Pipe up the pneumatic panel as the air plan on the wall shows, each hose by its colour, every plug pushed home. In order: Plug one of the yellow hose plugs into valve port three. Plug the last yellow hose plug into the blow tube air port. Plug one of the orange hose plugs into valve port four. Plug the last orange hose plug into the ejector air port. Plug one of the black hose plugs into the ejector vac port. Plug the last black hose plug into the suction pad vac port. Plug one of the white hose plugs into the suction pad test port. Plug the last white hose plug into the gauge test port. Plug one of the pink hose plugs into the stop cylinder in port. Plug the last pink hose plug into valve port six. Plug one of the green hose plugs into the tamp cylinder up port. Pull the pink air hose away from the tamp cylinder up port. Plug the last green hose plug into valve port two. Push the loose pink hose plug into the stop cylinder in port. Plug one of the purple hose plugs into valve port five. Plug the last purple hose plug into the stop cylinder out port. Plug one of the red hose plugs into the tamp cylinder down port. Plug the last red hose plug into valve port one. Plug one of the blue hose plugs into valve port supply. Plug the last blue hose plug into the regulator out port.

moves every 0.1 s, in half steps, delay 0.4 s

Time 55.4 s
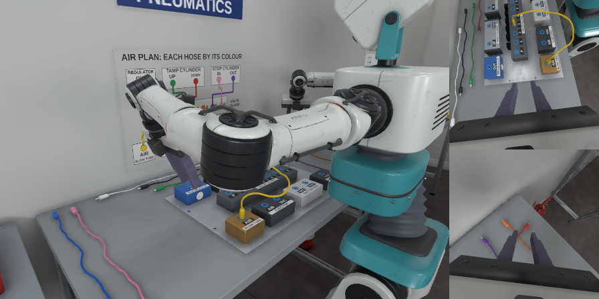C519 R585591591504591542600499492035e655529547 L478581416525592529574501433036e503529336

R476516521516468505500 L479492508478476511500
R480518517518468507500 L486494505479478508500
R483518518518468507500 L491498502479478508500
R486524515516470508500 L496500501483484508500
R488528511515472506500 L498500501489490506500
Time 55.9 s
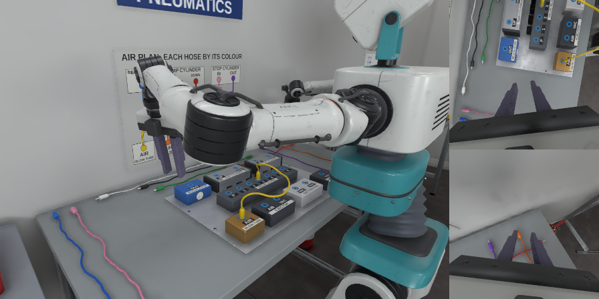C519 R575596599487582556597500522035e657532546 L468577420507599515589500454036e497524345

R494530505511480504500e519510496
R497528502505490504500e510508497
R500520503e500502500
R500510503e500502500
hold
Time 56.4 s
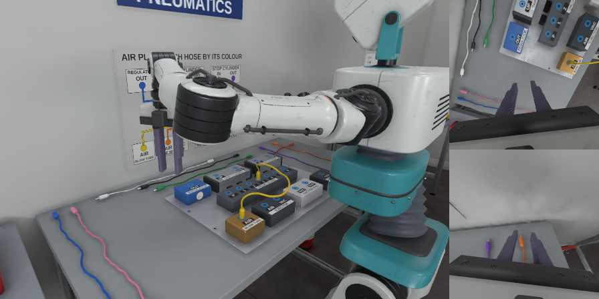C519 R571603603466572561587500549035e665536545 L466576421500600500595500468036e494520351

hold
R502500499
hold
hold
hold
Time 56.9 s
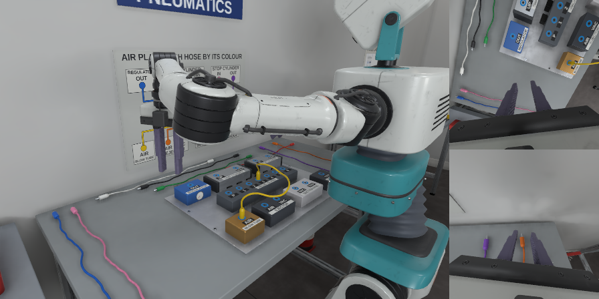C519 R570606604464570561586500551035e665537545 L466576420500600500595500468036e494521351

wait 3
R500518497501498502500
R500534497
R502536499
R500526500
R500520500
R500514500
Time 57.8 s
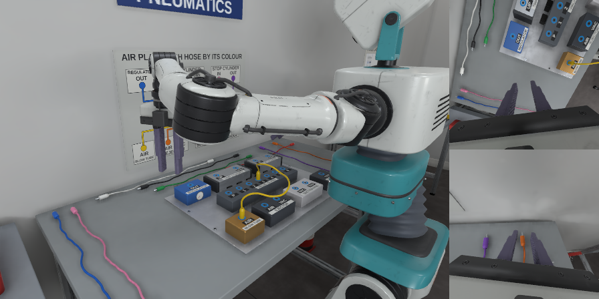C519 R571610603463570561586500551035e665538545 L466576420500600500595500468036e494521351

hold
hold
R500500500500500500464
hold
hold
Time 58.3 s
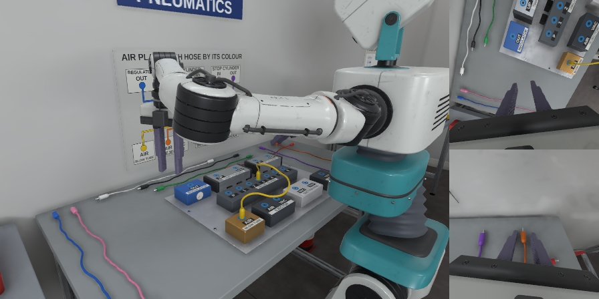C519 R571615603463570561586500551035e664541545 L466576420500600500595500468036e494521351

hold
hold
hold
hold
hold
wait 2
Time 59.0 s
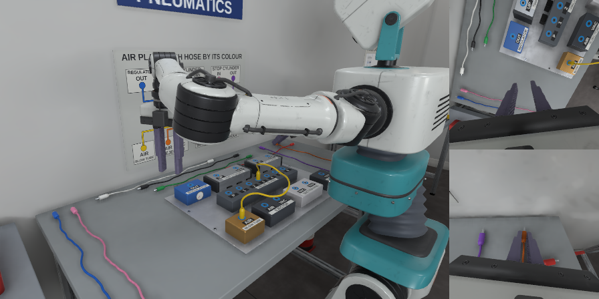C519 R571615603463570561586500551013e664541545 L466576420500600500595500468036e494521351

R511482512
R528468527
R550474547
R567486562
R574490569
